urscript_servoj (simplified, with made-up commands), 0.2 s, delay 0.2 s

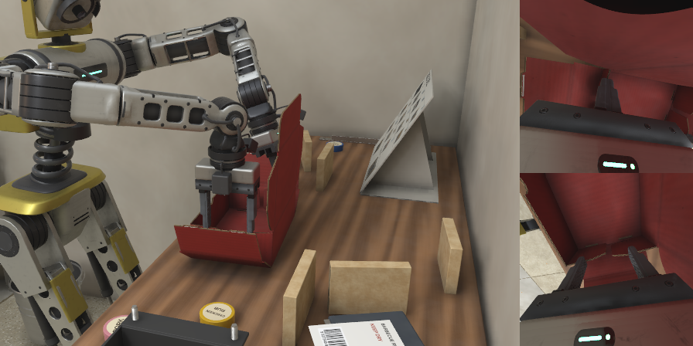R joints 98 32 -107 82 99 -78 -47, 510 -169 82, 0 0 -100, 100 9 0, 75. L joints 104 24 -117 91 83 -56 78, 540 78 85, 37 -8 -92, 8 -99 12, 0. Torso joints 424. Base. Camera 870 -1007 515, -31 89 -34, 94 33 0
right: servoj([1.7038, 0.5653, -1.8734, 1.4307, 1.7259, -1.3611, -0.8289])
right: rq_move(80)
left: servoj([1.8129, 0.4119, -2.0421, 1.5967, 1.4400, -0.9757, 1.3581])
left: rq_move(255)
set_torso([0.424])
set_base([0.000, 0.000, 0.0000])

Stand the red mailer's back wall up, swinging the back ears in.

right: servoj([1.6797, 0.5604, -1.8849, 1.4215, 1.7123, -1.3348, -0.8300])
right: rq_move(75)
left: servoj([1.8734, 0.4391, -1.9892, 1.6095, 1.5388, -1.0724, 1.2904])
left: rq_move(205)
set_torso([0.422])
set_base([0.000, 0.000, 0.0003])
